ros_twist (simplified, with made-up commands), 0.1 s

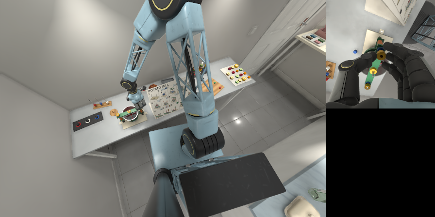R 468 290 199, -5 0 -100, -89 -46 5, 21, tips 0 -22 175, 30 14 176, 0 23 178, -30 14 176. Base. Camera 2 189 983, 44 -10 -89, -22 -97 0

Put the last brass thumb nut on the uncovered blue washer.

twist: {linear: {x: -0.006, y: 0.010, z: -0.030}, angular: {x: 0.00, y: 0.00, z: 0.00}}
gripper: {position: 0.006}
thumb: {thumb_x: 0.000, thumb_y: 0.000, thumb_z: 0.000}
index: {index_x: 0.000, index_y: 0.000, index_z: 0.000}
middle: {middle_x: 0.000, middle_y: 0.000, middle_z: 0.000}
ring: {ring_x: 0.000, ring_y: 0.000, ring_z: 0.000}
cmd_vel: {linear: {x: 0.000, y: 0.000}, angular: {z: 0.00}}
